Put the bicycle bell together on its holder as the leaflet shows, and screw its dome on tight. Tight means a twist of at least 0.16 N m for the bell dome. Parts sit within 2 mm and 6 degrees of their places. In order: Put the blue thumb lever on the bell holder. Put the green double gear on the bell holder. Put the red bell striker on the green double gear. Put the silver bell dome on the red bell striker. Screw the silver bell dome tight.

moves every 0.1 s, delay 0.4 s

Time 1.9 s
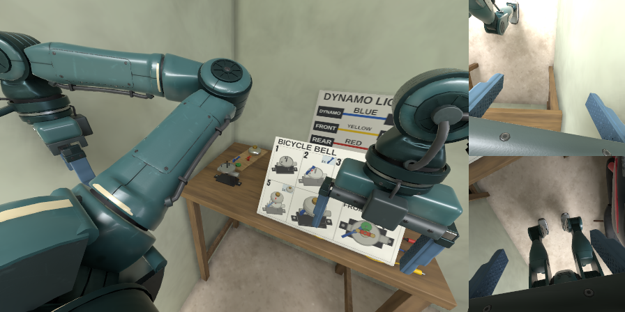C530 R550565293499600500579500438110e606520245 L423555323500600500422500562110e496513329

hold
R500497500 L500497500
R500490500e500491500 L500490500e500491500
R500482500e500482500 L500482500e500482500
R500477500e500478500 L500477500e500477500
R500477500e500477500 L500477500e500477500
R500479500e500478500 L500479500e500478500
R500485500e501482500 L500485500e500482501
R500493500 L500493500
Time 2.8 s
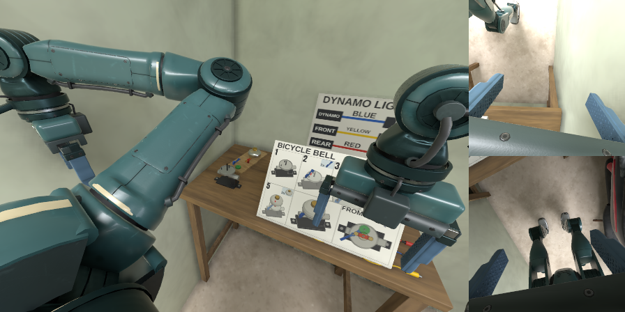C530 R550564293499600500579500438110e606521245 L423554323500600500422500562110e496514328

hold
L500500500
hold
hold
hold
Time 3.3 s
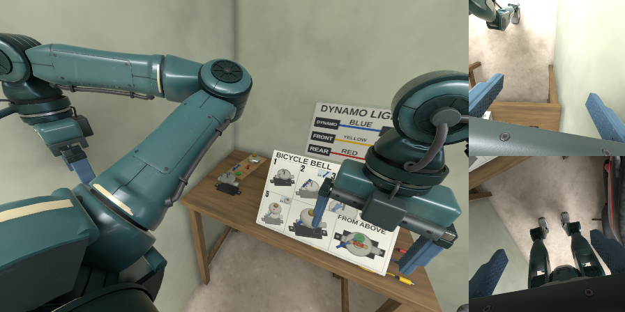C530 R550565293499600500579500438110e606521245 L423555323500600500422500562110e496513329

B502502494
B506505484
B511509473
B516513462
B520516453
B523518444
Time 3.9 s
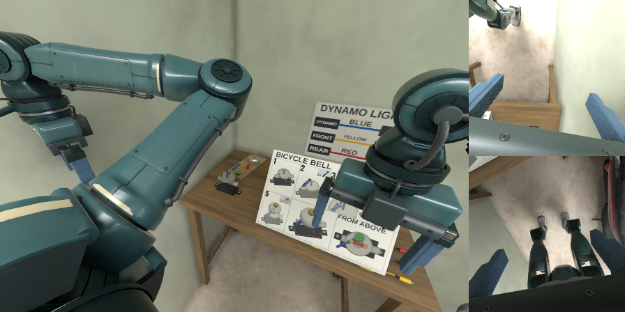C530 R550565293499600500579500438110e606521245 L423555323500600500422500562110e496513329

B526520437
B529522430
B531523426
B533524423
B533524423
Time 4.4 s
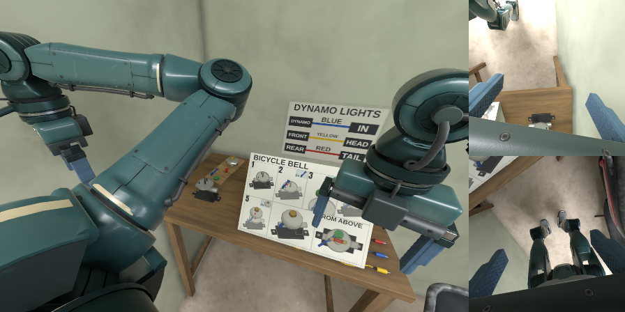C530 R550565293499600500579500438110e606521245 L423555323500600500422500562110e496513329

B533524422
B531523425
B530522428
B528521433
B525519440
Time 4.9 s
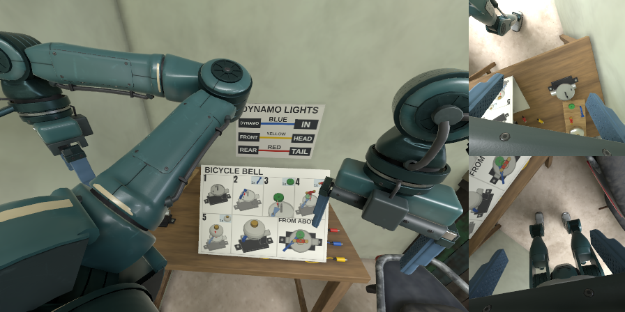C530 R550565293499600500579501438110e606521245 L423555323500600500422500562110e496513329

B521517448
B517514457
B513510467
B509507479
B504504490
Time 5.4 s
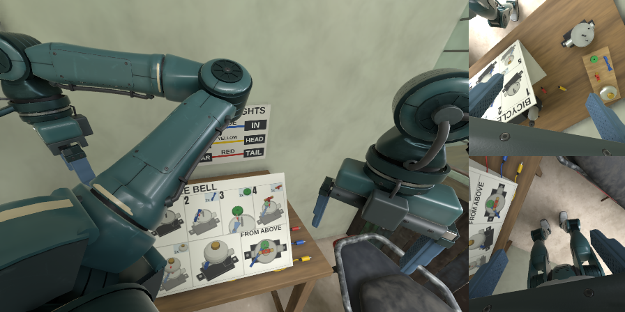C530 R550565293499600500579501438110e606520244 L423555323500600500422500562110e496513328

hold
hold
hold
hold
hold
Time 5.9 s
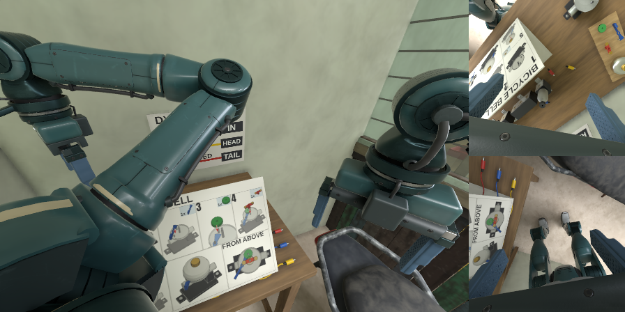C530 R550565293499600500579501438110e606520245 L423555323500600500422500562110e496513328

hold
hold
L494507501500506500460
L486516502500514500460
L477525503500522500460
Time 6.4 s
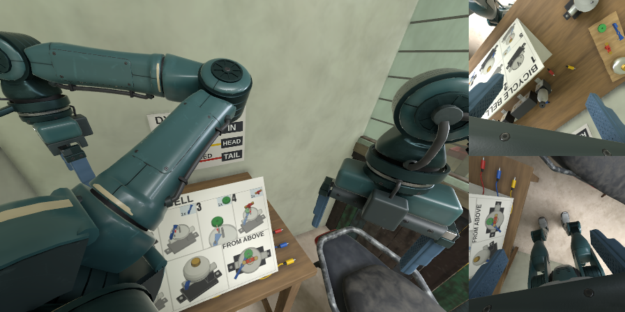C530 R550565293499600500579500438110e606520245 L423555323500600500422500562110e496513329

L470532503500528500460
L467534503500531500460
L467535503500531500460
L467536504500532501460
L467536504501532501465
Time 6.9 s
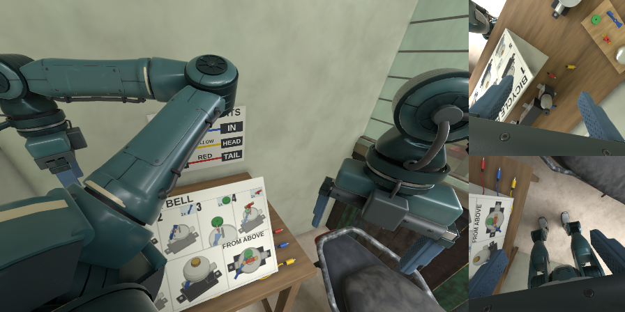C530 R550565293499600500579501438110e606521245 L416563324500600500440500580081e491511331

L467535503501532501500
L467535503500532501500
L467535503500532500500
L467536504500532500500
L467536504500532501500
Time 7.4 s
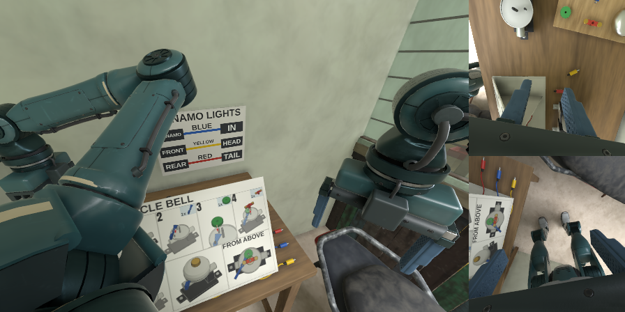C530 R550565293499600500579501438110e606521245 L398583326501600500495500600036e471509336

L467536503501532501500
L466536503501532500500
L466536503500532500500
L467535503500532501500
L469534503500531501500
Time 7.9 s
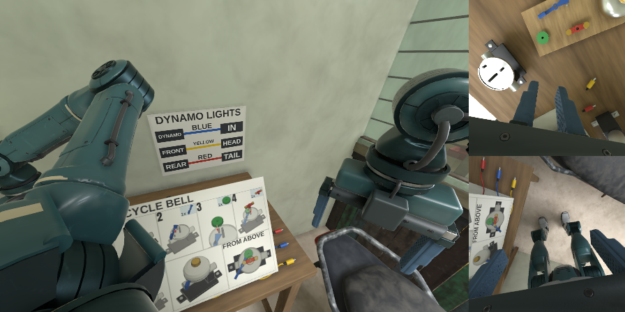C530 R550565293499600500579501438110e606521245 L380602328501600500553500585024e448513338

L474529502500527500500
L480524501500521500500
L487520501501512501500
L493517501501504501500
L497510500
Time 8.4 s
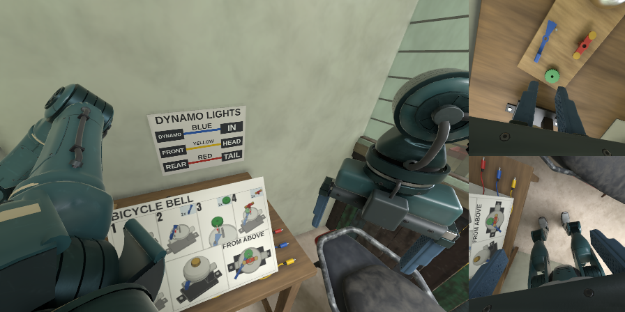C530 R550565293499600500579501438110e606521245 L362623330501600500593499537024e422526334

L499503500
hold
hold
L499509503
L498518506
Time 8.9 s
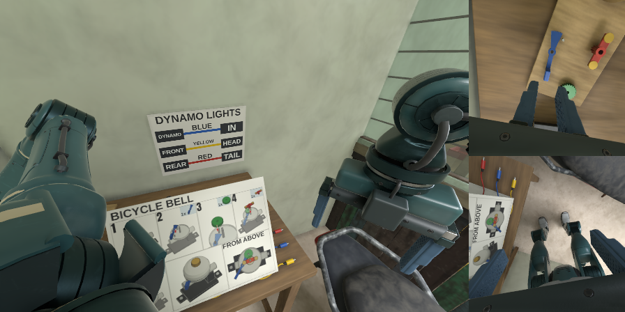C530 R550565293499600500579500438110e606521245 L358630331500600500596500527024e417530331

L498521504
L499521502
L500516501
L500511500
L500505500
hold
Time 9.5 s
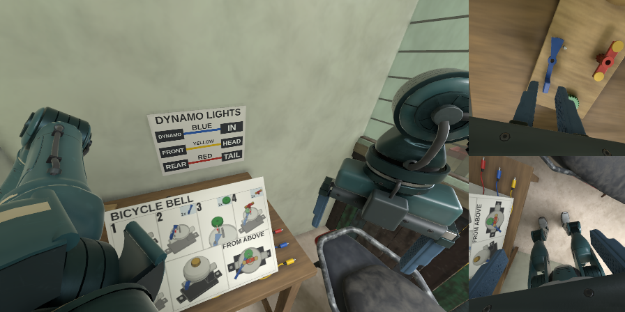C530 R550565293499600500579500438110e606520245 L357638332500600500596500527024e413534329

hold
L500500500500500500476
hold
hold
hold
hold
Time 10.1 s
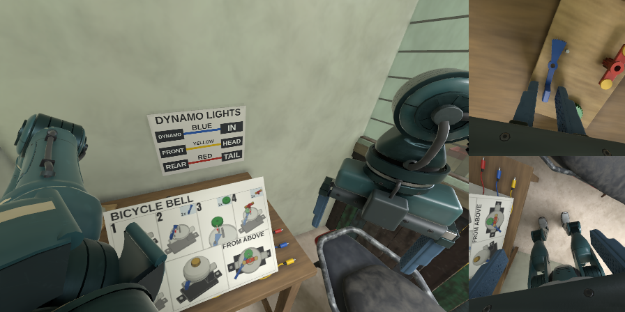C530 R550565293499600500579500438110e606521245 L357641332500600500596500527024e411535328

hold
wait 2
L500492500
L500483499500501500500
L502478494500503500500
L505478486499507500500
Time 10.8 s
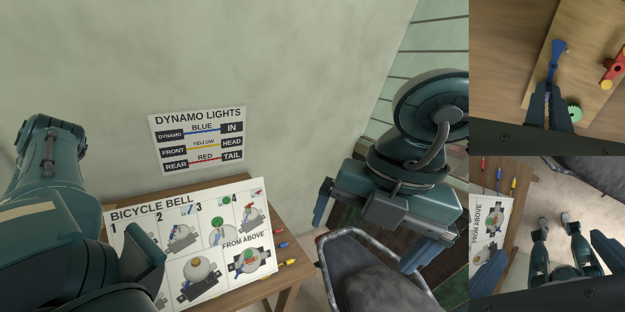C530 R550565293499600500579500438110e606521245 L357641332500600500596500527007e411535328

L508477474499513500500
L510475465500517499500
L511474461500519499500
L511475460500520499500
L511475461500519500500
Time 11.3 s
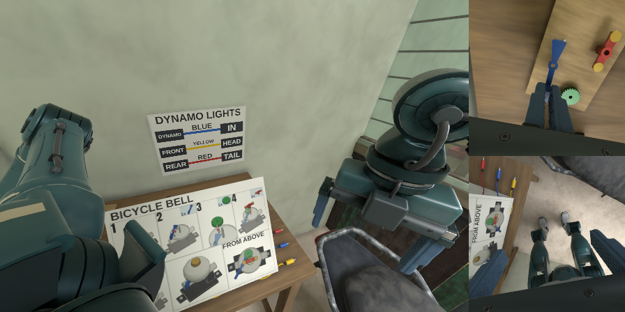C530 R550565293499600500579500438110e606521245 L358633329500600500598500522007e415530330

L511475461499519500500
L510477463499521499500
L509481467500520499500
L507490476500512499500
L504498485499505500500
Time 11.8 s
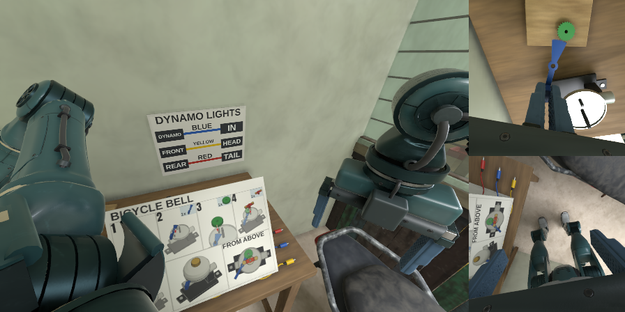C530 R550565293499600500579500438110e606520245 L364619309500600501599500488007e420520330

hold
L500501498
hold
L500500500
L501501500
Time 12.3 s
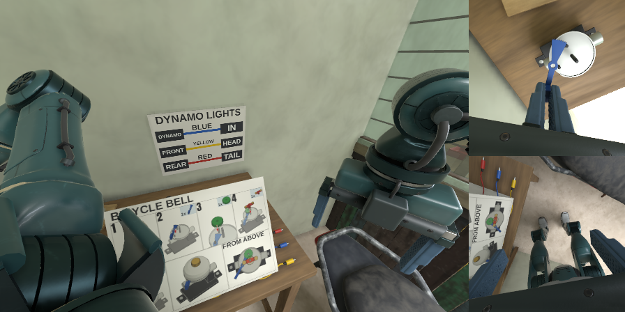C530 R550565293499600500579500438110e606521245 L368611293500600500593500462007e419517329

L503504496500501500500
L505508491500502500500
L505514490
L504519493
L502518497500501500500
